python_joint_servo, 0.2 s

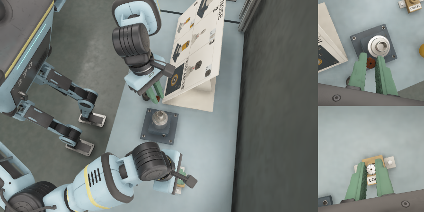R joints 103 30 -63 77 -124 83 36, 698 -207 70, 44 4 -90, 7 -100 -1, 14. L joints 125 15 -79 91 -101 87 50, 561 -16 178, 36 -18 -92, -45 -89 0, 15. Torso joints 386. Camera 653 -293 810, -11 37 -92, 95 30 0
right.servo_j([1.790, 0.516, -1.096, 1.344, -2.162, 1.455, 0.637])
right.gripper.move(0.014)
left.servo_j([2.182, 0.259, -1.383, 1.595, -1.771, 1.515, 0.870])
left.gripper.move(0.015)
torso.move(0.386)

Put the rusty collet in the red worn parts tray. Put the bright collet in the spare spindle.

right.servo_j([1.842, 0.511, -1.078, 1.399, -2.115, 1.523, 0.621])
right.gripper.move(0.000)
left.servo_j([2.180, 0.389, -1.405, 1.773, -1.752, 1.526, 0.963])
left.gripper.move(0.000)
